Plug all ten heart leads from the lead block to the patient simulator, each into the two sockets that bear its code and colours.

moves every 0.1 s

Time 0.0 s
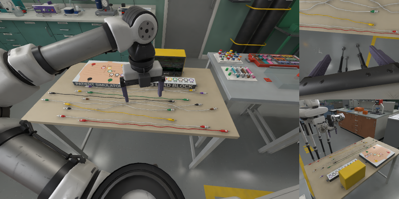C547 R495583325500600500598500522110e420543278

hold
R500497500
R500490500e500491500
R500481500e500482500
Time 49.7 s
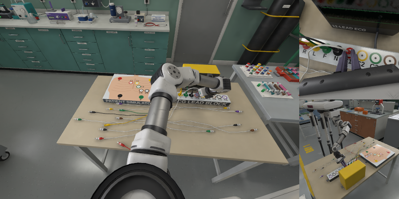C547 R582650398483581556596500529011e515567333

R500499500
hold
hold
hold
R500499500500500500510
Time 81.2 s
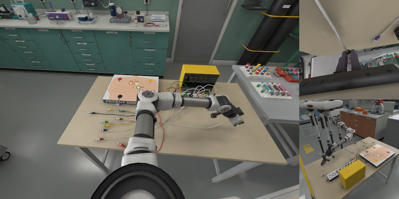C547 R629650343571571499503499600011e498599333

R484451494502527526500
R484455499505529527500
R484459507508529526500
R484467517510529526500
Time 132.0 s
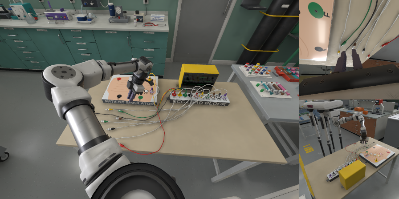C547 R467636367454586478544501410017e441556313

R480523450489515524500e505497503
R481526449491514523500e505501504
R482527451493512521500e506504506
R483528457494510517500
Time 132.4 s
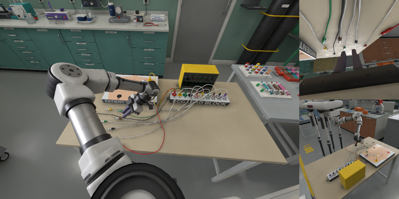C547 R460646347426565480526501404017e443556314

R487525466496508513500
R491520476498505507500
R495513486499503503500
R497506494
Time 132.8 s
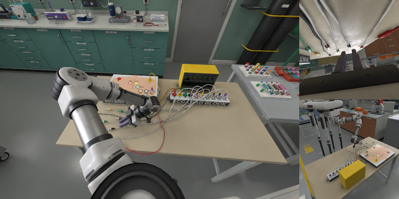C547 R456653339419557484519500402017e443560316

hold
hold
R490501498
R479503497
R469507496
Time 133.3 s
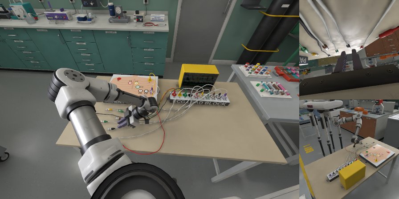C547 R453654338420557484519500402017e441560314

R466510496e486496487
R473514496
R484516498
R494514499
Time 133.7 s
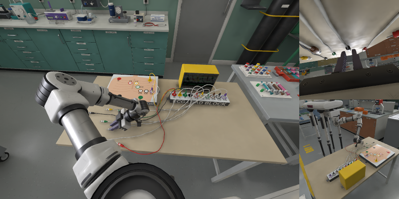C547 R442659336420557484520500402017e437561310

R497509500500500500483
hold
R500501500
hold
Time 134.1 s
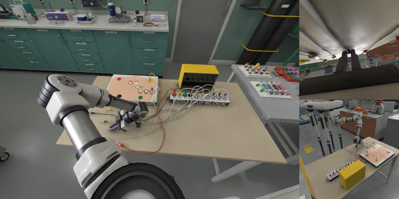C547 R441661336420557484520499402012e436563311

hold
hold
R501492502501501499500
R503480506501500497500
R509465514503496491500
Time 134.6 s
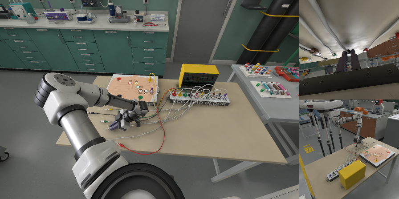C547 R442658337420559484519500402011e436560309

R515456522504492485500e493467481
R522455531506488479500
R527459538507486476500
R530467543509485475500
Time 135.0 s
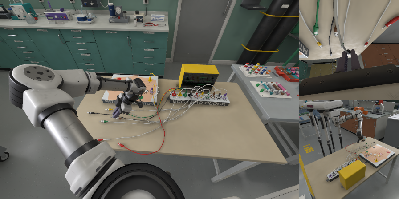C547 R450641348441578479534501406011e433550302

R531473544511485474500e494502494
R532477544513484474500e494506496
R532478545514484474500e493510497
R532481545516483475500e492516498
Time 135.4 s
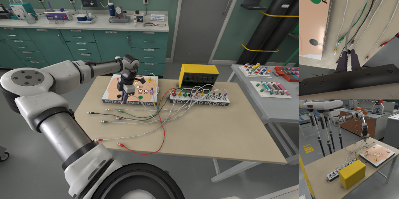C547 R463632366477596485554500416011e430552300

R532483546518483476500e492516497
R533485546519483477500e493516498
R534486547520483478500e494517499
R535490548521483480500e497518503
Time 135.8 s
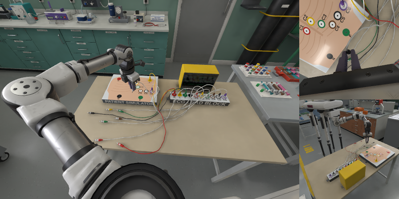C547 R476625385509599509572500431011e428558300

R535497550521483482500e499521505
R534513548521484484500e501525508
R530530542520485486500
R521544527516488490500
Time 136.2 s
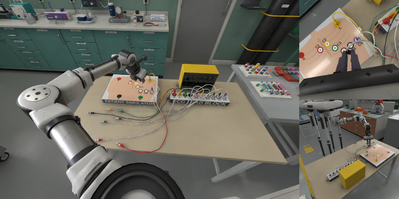C547 R487627402523590537584500446011e428567303

R512547515512491493500
R507540506e500523502
R504529502502498499500e502513503
R502515500
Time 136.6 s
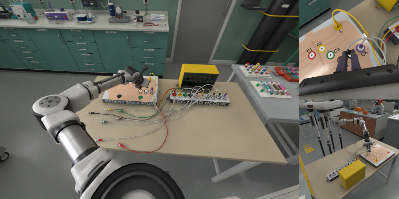C547 R492644408526582551590500455011e428577304

hold
hold
R500500500
hold
R500502500
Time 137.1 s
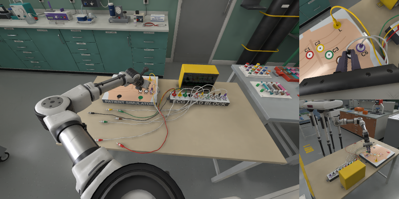C547 R492646408525582551590500456011e429578304

R499507499
R499511500
R499514500
R500516500
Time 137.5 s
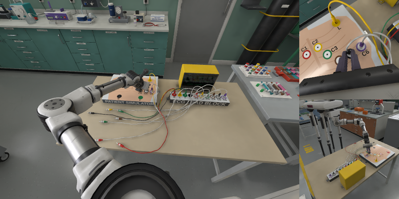C547 R492650408526582551589500455011e429580304

R500520500
R499521500e502509502
R499519500e502505502
R499513500
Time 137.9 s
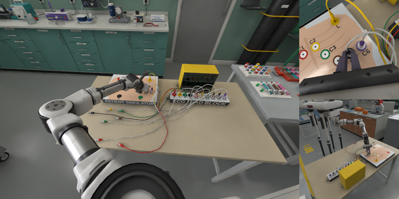C547 R492652408527580553589500455011e428582305

R499503500
R499499500
R499498500
hold
